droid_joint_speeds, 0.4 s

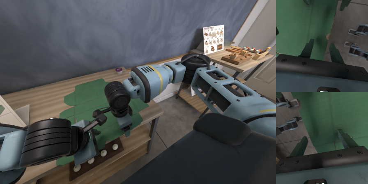R joints 117 30 -96 119 86 -85 -1, 410 -89 14, 3 0 -100, 100 -1 3, 88. L joints 112 29 -89 130 68 -79 10, 386 23 38, 24 -27 -93, -97 1 -25, 46. Torso joints 406. Base. Camera 185 -41 432, 64 -37 -68, -50 -87 0

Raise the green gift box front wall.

[-0.02, -0.01, -0.01, -0.01, -0.02, 0.01, 0.00, 0.19, -0.03, -0.01, -0.03, -0.01, -0.06, 0.02, 0.01, 0.58, -0.001, 0.000, 0.000, 0.000]
